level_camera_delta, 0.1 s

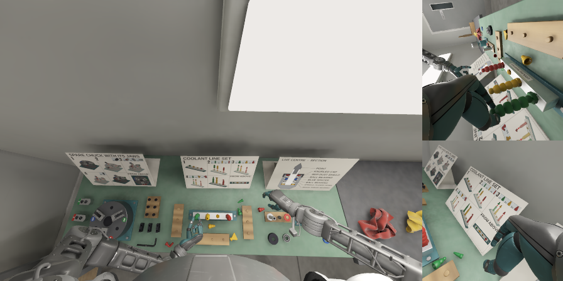R 290 792 -27, -18 98 -10, -47 0 89, 19, tips 15 24 124, 15 70 125, 7 44 74, -10 40 66. L -80 851 -120, 0 41 91, -100 -2 0, 4, tips 16 -33 124, 16 -60 125, 7 -45 63, -10 -42 56. Base. Head 0 69. Camera 1816, 0 93 36, 100 0 0

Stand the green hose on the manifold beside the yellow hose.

R500500500500500500501t500499500i500500500m500500500r500500499 L500508500499500499496t501493498i501507498m500500500r500500500 B500500500 E499500
